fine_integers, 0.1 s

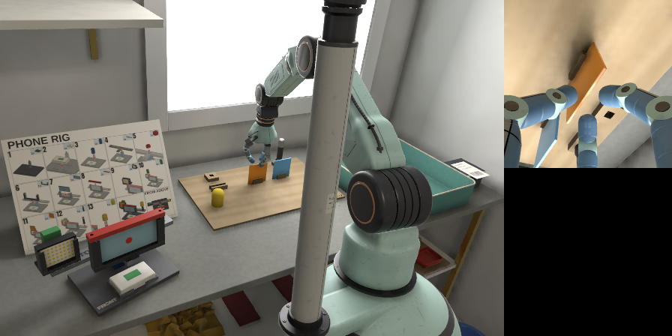R 626 -97 99, 12 -2 -99, 99 1 12, 23, tips 0 -19 147, 17 10 146, -17 9 147. Base. Camera -469 579 772, 75 -45 -48, -47 -88 8
62601,-9670,9933,21419,21608,1088,2292,0,-1929,14680,1680,1004,14635,-1711,941,14650,0,0,0

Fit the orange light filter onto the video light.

62602,-9670,8633,21410,21602,1101,2333,0,-1953,14689,1704,1027,14648,-1743,949,14662,6,0,0
